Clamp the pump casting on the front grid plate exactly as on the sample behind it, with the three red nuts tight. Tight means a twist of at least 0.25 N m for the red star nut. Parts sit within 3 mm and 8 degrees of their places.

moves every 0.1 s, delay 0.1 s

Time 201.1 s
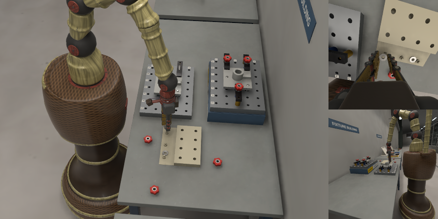C548 R498841534500600500519500402026e460677551

R509467550
R510472557
R510475560
R511479561
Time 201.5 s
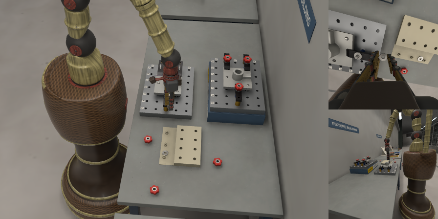C548 R502828556500600498519498402026e452668565

R510483562
R511485562
R511487562
R510490562
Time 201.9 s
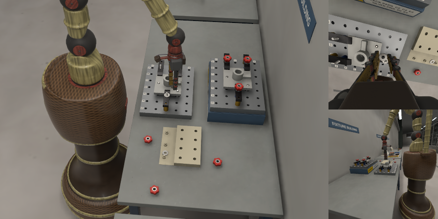C548 R507821582500600498519498402026e449664579

R511493563
R511497563
R511501560
R509507551
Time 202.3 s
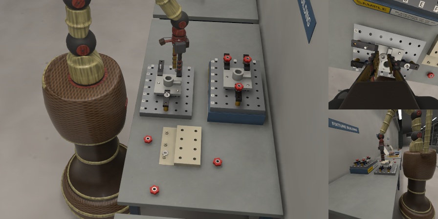C548 R512819610500600499519499402026e451665590

R507511540
R504512523
R501509509
R500505502
